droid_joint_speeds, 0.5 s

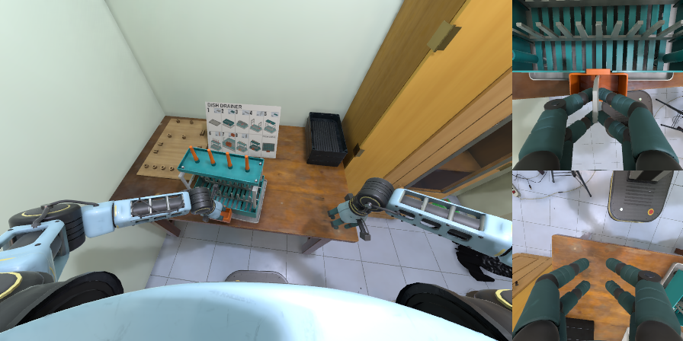R joints 33 75 -68 121 -121 69 134, 334 -299 209, 0 0 -100, -9 100 0, 22, tips 19 -19 131, 19 19 131, -19 19 131, -19 -19 131. L joints 41 48 -88 104 37 -62 148, 384 182 121, 19 0 -98, -19 -98 -3, 0, tips 19 6 130, 19 -7 130, -19 -4 130, -19 4 129. Torso joints 860. Base. Camera 125 2 829, 57 2 -82, 3 -100 0

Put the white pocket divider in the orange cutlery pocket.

[0.00, 0.00, 0.00, 0.00, 0.00, 0.00, 0.00, 0.80, 0.000, 0.000, 0.000, 0.000, 0.000, 0.000, 0.000, 0.000, 0.000, 0.000, 0.000, 0.000, -0.01, -0.05, 0.00, -0.07, 0.01, 0.00, -0.02, 1.00, 0.000, 0.000, 0.000, 0.000, 0.000, 0.000, 0.000, 0.000, 0.000, 0.000, 0.000, 0.000, 0.000, 0.000, 0.000, 0.000]
